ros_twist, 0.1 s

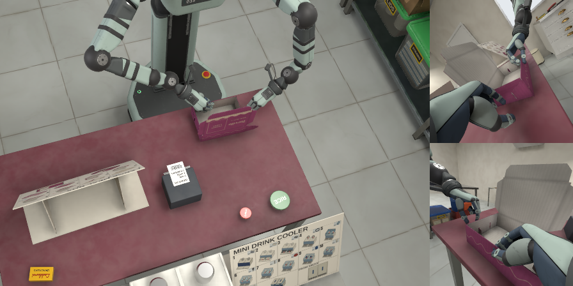R 403 -29 48, -7 67 -74, 97 21 9, 0, tips 13 35 104, 17 44 105, 5 42 105, -11 38 101. L 456 121 38, -7 -38 -92, -45 84 -31, 13, tips 12 -21 105, 13 -58 105, 5 -37 62, -8 -34 55. Base. Camera 1336 -567 1876, -37 24 -90, 35 93 11

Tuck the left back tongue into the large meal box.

right_twist: {linear: {x: 0.000, y: 0.000, z: 0.000}, angular: {x: 0.00, y: 0.00, z: 0.00}}
right_gripper: {position: 0.000}
right_thumb: {thumb_x: 0.000, thumb_y: 0.000, thumb_z: 0.000}
right_index: {index_x: 0.000, index_y: 0.000, index_z: 0.000}
right_middle: {middle_x: 0.000, middle_y: 0.000, middle_z: 0.000}
right_ring: {ring_x: 0.000, ring_y: 0.000, ring_z: 0.000}
left_twist: {linear: {x: 0.037, y: 0.006, z: 0.010}, angular: {x: 0.03, y: -0.46, z: -0.54}}
left_gripper: {position: 0.014}
left_thumb: {thumb_x: 0.000, thumb_y: 0.000, thumb_z: 0.000}
left_index: {index_x: 0.000, index_y: 0.000, index_z: 0.000}
left_middle: {middle_x: 0.000, middle_y: 0.000, middle_z: 0.000}
left_ring: {ring_x: 0.000, ring_y: 0.000, ring_z: 0.000}
cmd_vel: {linear: {x: 0.000, y: 0.000}, angular: {z: 0.00}}
